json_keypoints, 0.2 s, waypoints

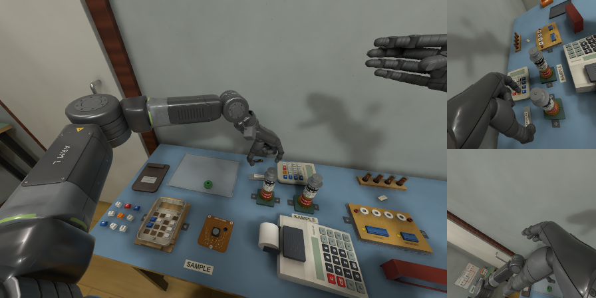R 461 -115 505, -19 98 -3, 98 19 -1, 96, tips 15 -12 123, 21 106 124, 4 106 125, -13 107 122, -28 104 102. L 517 52 170, -7 -3 -100, -50 87 0, 46, tips 15 -5 121, 15 -90 123, 7 -43 74, -10 -40 66, -21 -39 59. Camera 103 29 568, 70 28 -65, 36 -93 -2
{"right": {"points": [484.3, -232.4, 508.6, 404.0, -126.0, 505.5, 517.8, -103.5, 504.5], "thumb": [15.0, -12.0, 123.1], "index": [21.1, 105.6, 124.2], "middle": [4.0, 106.3, 125.3], "ring": [-12.5, 106.7, 121.6], "little": [-28.1, 104.4, 102.2]}, "left": {"points": [524.9, 56.7, 289.3, 500.3, 81.1, 169.8, 533.4, 23.8, 169.6], "thumb": [15.4, -5.4, 121.0], "index": [14.9, -89.8, 123.4], "middle": [6.6, -43.4, 73.7], "ring": [-9.7, -40.3, 65.7], "little": [-21.0, -38.7, 59.3]}}

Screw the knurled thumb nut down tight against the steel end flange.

{"right": {"points": [484.7, -231.2, 508.5, 404.6, -124.7, 505.3, 518.4, -102.4, 504.4]}, "left": {"points": [583.4, 131.9, 247.7, 532.5, 151.5, 131.6, 584.0, 77.1, 131.8], "thumb": [14.7, 11.8, 122.5], "index": [14.8, -104.7, 123.5], "middle": [6.6, -43.4, 73.8], "ring": [-9.8, -39.8, 65.0], "little": [-21.2, -39.0, 58.5]}}
